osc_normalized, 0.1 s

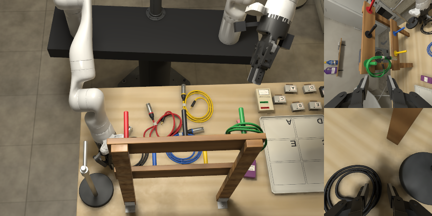R 694 -109 840, 28 24 -93, 65 -76 0, 40. L 625 277 1339, 79 -27 -54, -57 -4 -82, 40. Camera 1172 37 2215, -45 0 -89, -3 100 2

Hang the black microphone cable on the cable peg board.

[-0.001, -0.002, -0.029, 0.000, 0.000, 0.000, 0.06, 0.000, 0.000, 0.000, 0.000, 0.000, 0.000, 0.07]
